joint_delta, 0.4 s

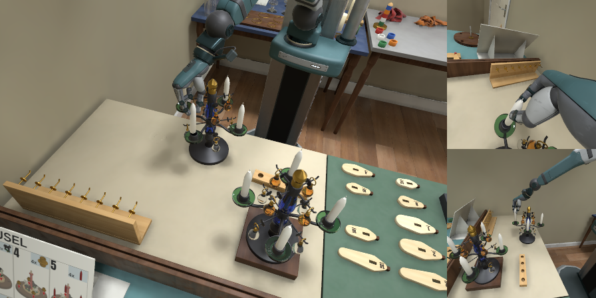R joints 15 32 91 17 32, 711 -137 266, 20 28 -94, 77 -64 -3, 6, tips 15 30 124, 16 58 126, 6 45 63. Torso joints 651. Base. Camera 1245 190 785, -63 -26 -73, -45 89 8

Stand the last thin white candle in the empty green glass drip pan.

R500507493510510494t501511497i502489496m500500500
